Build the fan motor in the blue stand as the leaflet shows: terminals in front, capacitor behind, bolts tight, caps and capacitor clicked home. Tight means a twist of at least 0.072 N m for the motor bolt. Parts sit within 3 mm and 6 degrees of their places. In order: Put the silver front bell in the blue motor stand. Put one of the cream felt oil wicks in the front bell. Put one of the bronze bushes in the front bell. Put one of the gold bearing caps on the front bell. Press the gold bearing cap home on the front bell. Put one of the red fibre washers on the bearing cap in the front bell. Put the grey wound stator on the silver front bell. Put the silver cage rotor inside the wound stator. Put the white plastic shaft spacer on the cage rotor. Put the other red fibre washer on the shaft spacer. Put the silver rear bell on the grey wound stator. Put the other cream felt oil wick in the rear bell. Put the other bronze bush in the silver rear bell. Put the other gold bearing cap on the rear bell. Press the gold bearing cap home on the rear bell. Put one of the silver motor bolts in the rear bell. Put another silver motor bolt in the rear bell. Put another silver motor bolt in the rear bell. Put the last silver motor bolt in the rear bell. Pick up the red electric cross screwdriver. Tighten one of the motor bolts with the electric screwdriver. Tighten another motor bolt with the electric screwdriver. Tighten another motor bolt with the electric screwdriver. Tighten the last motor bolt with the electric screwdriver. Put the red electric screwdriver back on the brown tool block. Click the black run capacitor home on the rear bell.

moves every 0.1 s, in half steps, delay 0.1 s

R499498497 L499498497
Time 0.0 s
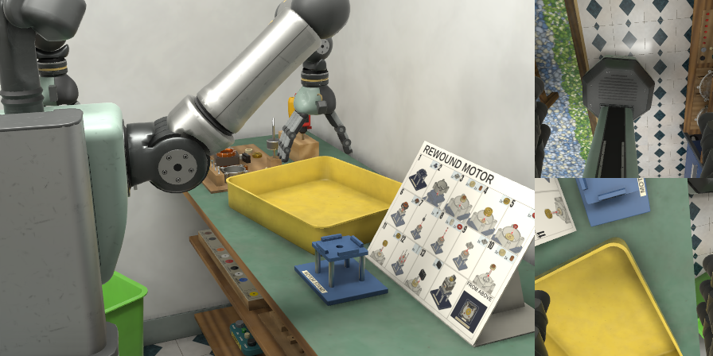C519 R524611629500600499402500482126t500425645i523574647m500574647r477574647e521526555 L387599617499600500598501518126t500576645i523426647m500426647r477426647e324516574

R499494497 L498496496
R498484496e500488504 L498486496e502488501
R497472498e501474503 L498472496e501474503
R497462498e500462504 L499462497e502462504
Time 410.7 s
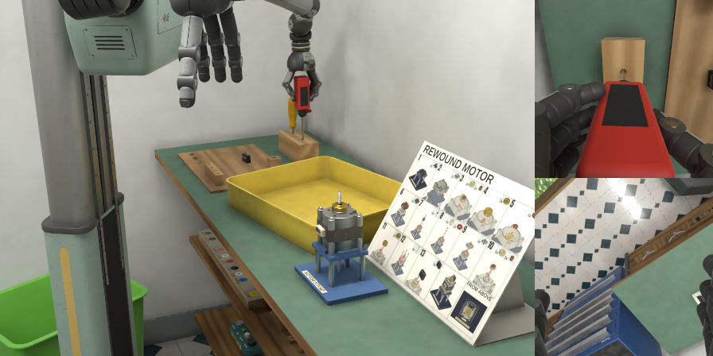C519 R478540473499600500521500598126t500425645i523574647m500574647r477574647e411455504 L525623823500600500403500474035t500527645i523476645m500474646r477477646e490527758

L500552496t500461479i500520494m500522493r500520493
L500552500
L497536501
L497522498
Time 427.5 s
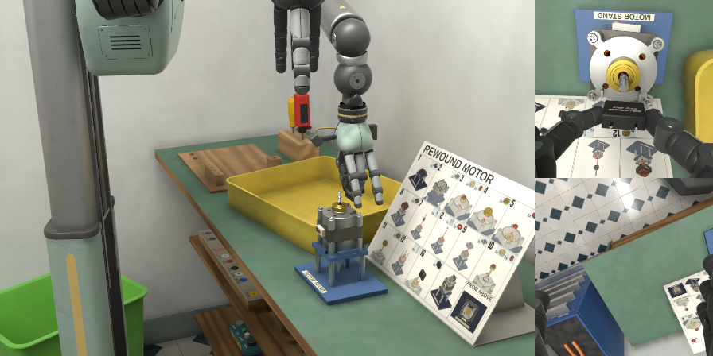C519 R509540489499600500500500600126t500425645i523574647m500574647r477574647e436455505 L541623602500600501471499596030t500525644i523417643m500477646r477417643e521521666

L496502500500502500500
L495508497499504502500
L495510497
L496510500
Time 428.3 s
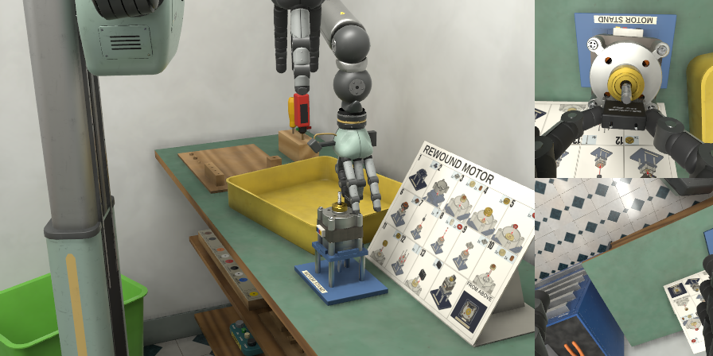C519 R509540489499600500500500600126t500425645i523574647m500574647r477574647e436455505 L540626601500600500472500596030t500525644i523417643m500477646r477417643e521523665

hold
L499498502
hold
L499500502
L498504503
L496504502
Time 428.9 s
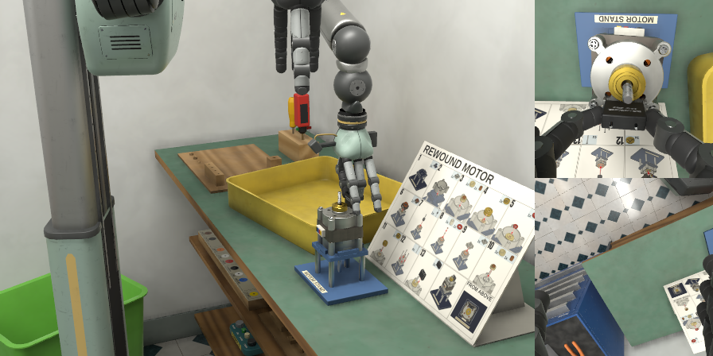C519 R509540488499600500500500600126t500425645i523574647m500574647r477574647e436455505 L540627601500600500472500596030t500525644i523417643m500477646r477417643e521523665

L496504502
hold
L499502502
L499502502
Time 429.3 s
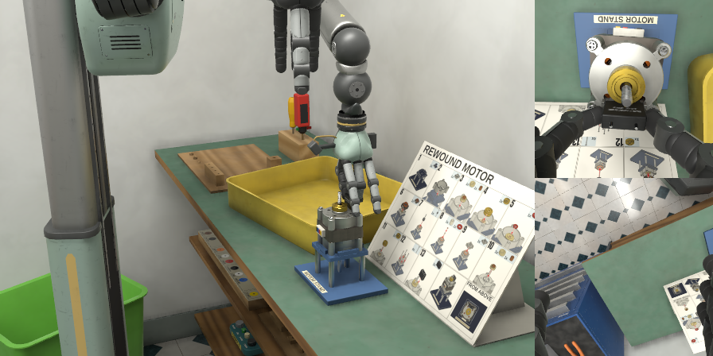C519 R509540489499600500500500600126t500425645i523574647m500574647r477574647e436455505 L540628601500600500472500596030t500525644i523417643m500477646r477417643e521524665

hold
hold
L497510501t500465482i500501500m500550468r500501500
L497516501t500462480m500552464
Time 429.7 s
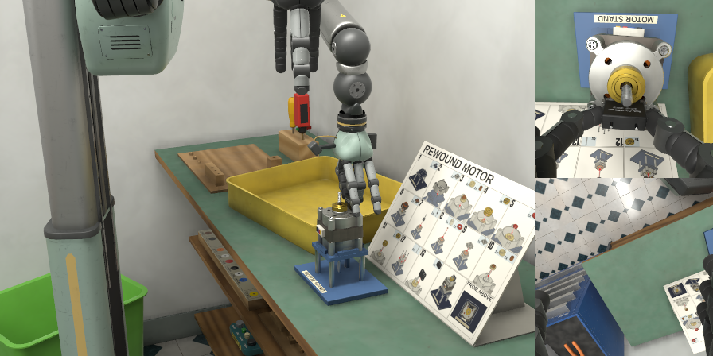C519 R509540489499600500500500600126t500425645i523574647m500574647r477574647e436455505 L540628601500600500472500596030t500525644i523418644m500477646r477418644e520524665

L497514501t500462479i500502500m500553463r500502501
Li500503501r500503501
Li500503501
Lt500463480
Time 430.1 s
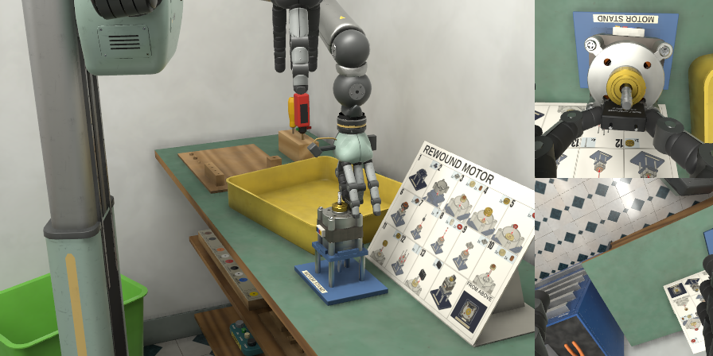C519 R509540489499600500500500600126t500425645i523574647m500574647r477574647e436455505 L540629601500600500472500596029t500524644i523421644m500477645r477421645e520524664

L497510501m500553464r500501500
L497514501
L497518501
hold
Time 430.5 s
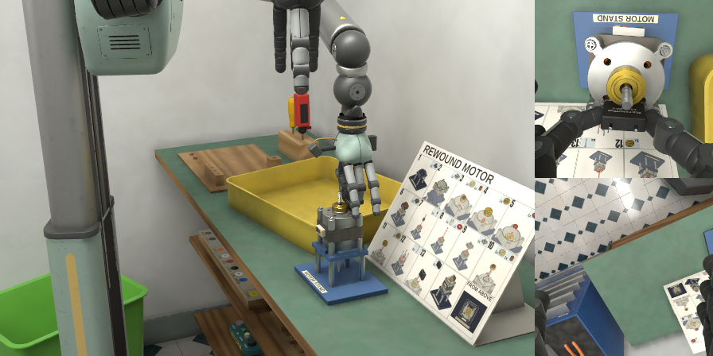C519 R509540489499600500500500600126t500425645i523574647m500574647r477574647e436455505 L540629601500600500472500596029t500524644i523422645m500477645r477422645e520525664

hold
hold
L497520501
L497524501
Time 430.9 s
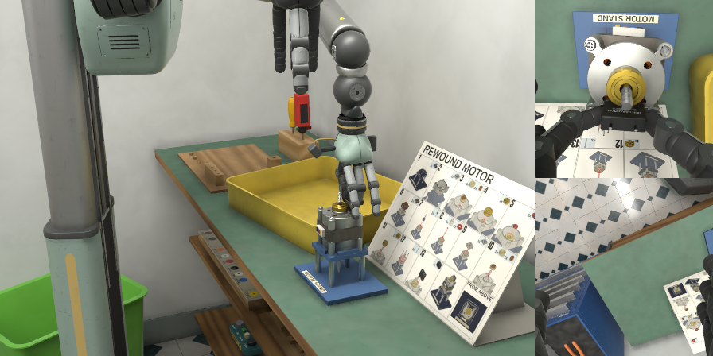C519 R509540489499600500500500600126t500425645i523574647m500574647r477574647e436455505 L540630601500600500472500596029t500524643i523422645m500477645r477422645e520525664

hold
hold
L496508502
L496502502
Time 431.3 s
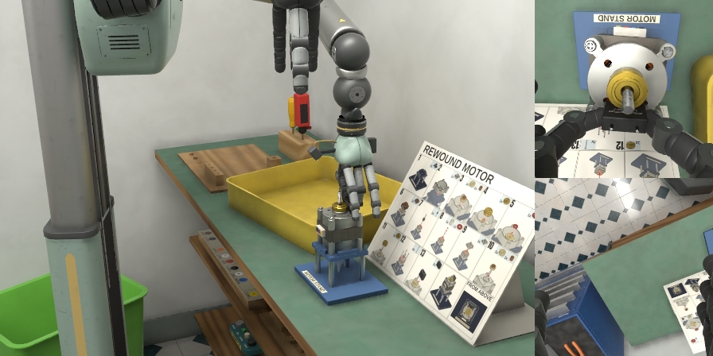C519 R509540489499600500500500600126t500425645i523574647m500574647r477574647e436455505 L540630601500600499472501596025t500523643i523422645m500480644r477422645e520525664

L496500502
hold
hold
L496500502500498500500
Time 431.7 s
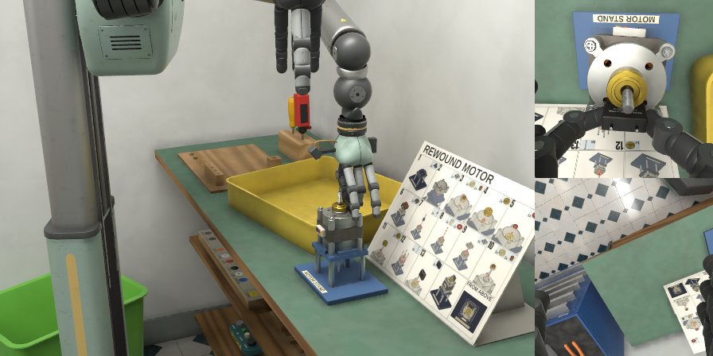C519 R509540488499600500500500600126t500425645i523574647m500574647r477574647e436455505 L540630601500600500472500596025t500523643i523422645m500480644r477422645e520525665

L498502503500494500500
L497502505500492500500
L497502505502492501500
hold
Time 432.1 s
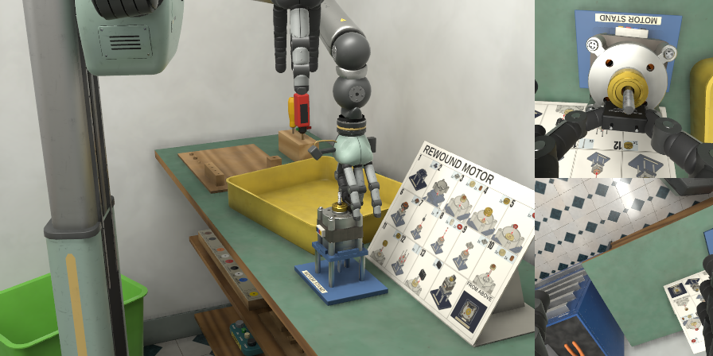C519 R509540488499600500500500600126t500425645i523574647m500574647r477574647e436455505 L540630601500600499468501595023t500522643i523422645m500480645r477422645e520526665

hold
L497502505
hold
hold
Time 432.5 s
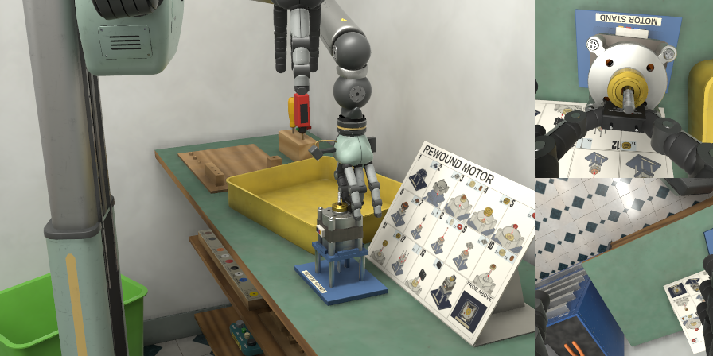C519 R509540488499600500500500600126t500425645i523574647m500574647r477574647e436455505 L540630601500600499467501595023t500521643i523422645m500480645r477422645e520526665

hold
hold
hold
hold
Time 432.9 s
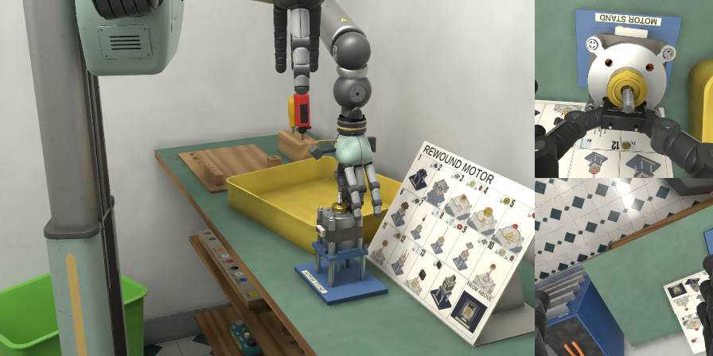C519 R509540488499600500500500600126t500425645i523574647m500574647r477574647e436455505 L540630601500600499467501595023t500521643i523422645m500480645r477422645e520526665

hold
L497502505500496500500
L497502505501494498500
L497502505503494499500
L497502505502494501500
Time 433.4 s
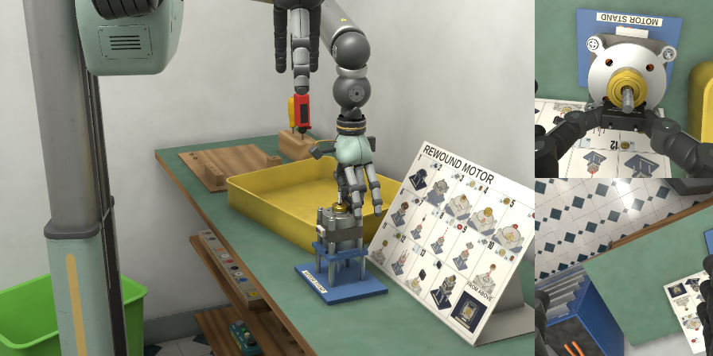C519 R509540488499600500500500600126t500425645i523574647m500574647r477574647e436455505 L540630602500600499465501594023t500521642i523422645m500480645r477422645e520526666

Lm500551463
hold
hold
hold
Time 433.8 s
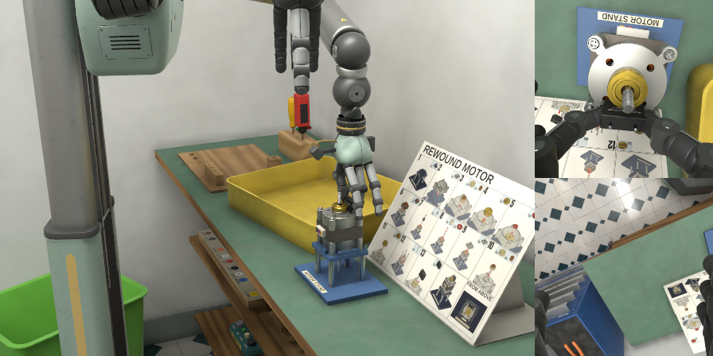C519 R509540488499600500500500600126t500425645i523574647m500574647r477574647e436455505 L540630602500600499463501593023t500520642i523422645m500480645r477422645e521526666

hold
hold
hold
hold
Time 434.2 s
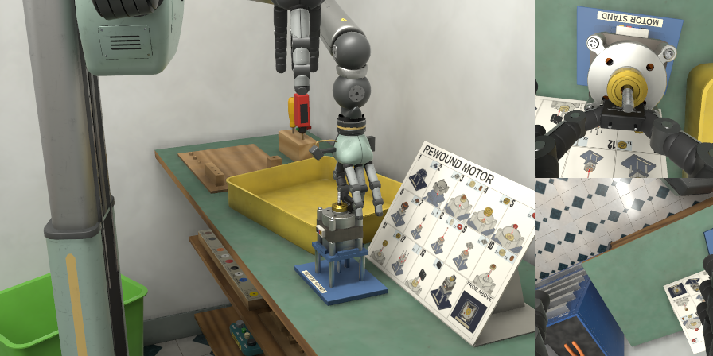C519 R509540488499600500500500600126t500425645i523574647m500574647r477574647e436455505 L540630602500600499463501593023t500521642i523422645m500480645r477422645e521526666

hold
hold
hold
L498498503500500500500
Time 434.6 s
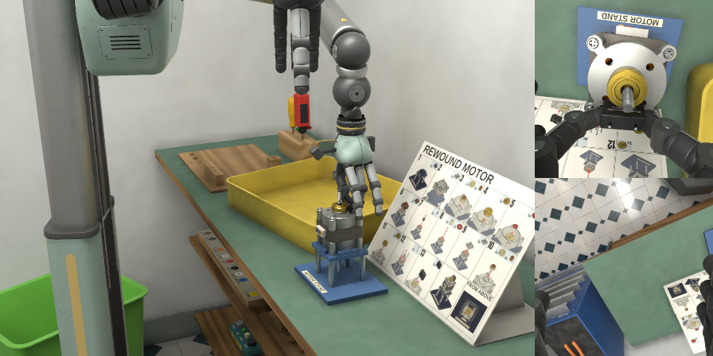C519 R509540488499600500500500600126t500425645i523574647m500574647r477574647e436455505 L540630602500600499463501593023t500521642i523422645m500479645r477422645e521526666

hold
hold
hold
hold
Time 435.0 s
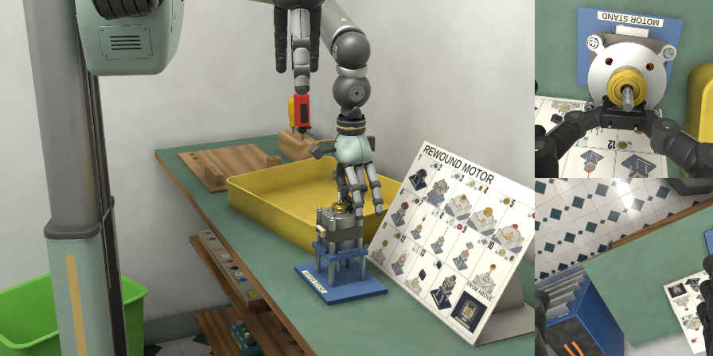C519 R509540488499600500500500600126t500425645i523574647m500574647r477574647e436455505 L540630602500600499463501593023t500521642i523422645m500480645r477422645e521526667

L496498502500500500500
hold
hold
hold
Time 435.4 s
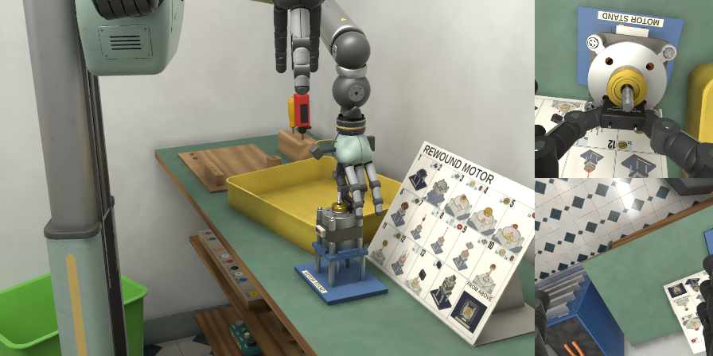C519 R509540488499600500500500600126t500425645i523574647m500574647r477574647e436455505 L540630602500600498463502593023t500521642i523422645m500480645r477422645e521526667

Lt500477490i500499500m500537480r500499500
Lt500494498m500510497r500498499
Lt500501500i500499499m500499500
Lt500502500i500498499m500498500r500498499
L499500502t500501500
Lt500501500m500499500
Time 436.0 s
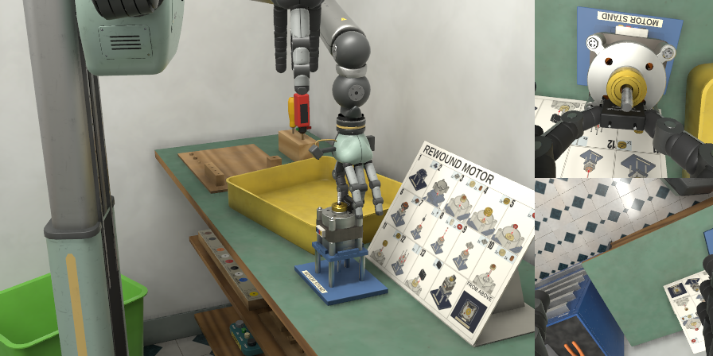C519 R509540488499600500500500600126t500425645i523574647m500574647r477574647e436455505 L540629602500600499463501593029t500524643i523420644m500476646r477420644e521526667

Lt500503500m500497500
Lt500509501i500490495m500493500r500490494
Lt500511502i500486492m500494501r500484491
Lt500507502i500487491r500484490
